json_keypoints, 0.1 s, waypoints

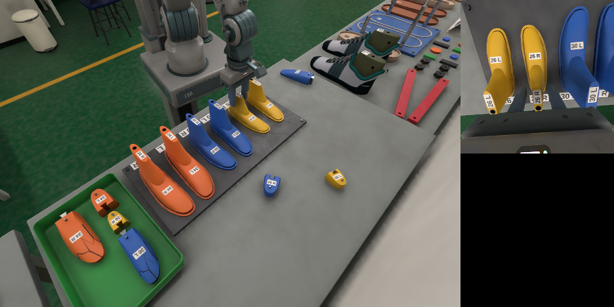R 364 25 66, 0 0 -100, 15 -99 0, 43. Base. Camera 830 -324 563, -49 33 -81, 57 82 -1
{"arm": {"points": [364.4, 25.2, 185.9, 359.7, 56.3, 65.9, 369.2, -5.7, 65.9]}, "base": [0.0, 0.0, 0.000]}

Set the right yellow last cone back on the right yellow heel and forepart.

{"arm": {"points": [366.6, 25.4, 244.3, 361.4, 55.7, 124.2, 370.8, -6.3, 124.5]}, "base": [0.1, 0.0, 0.000]}
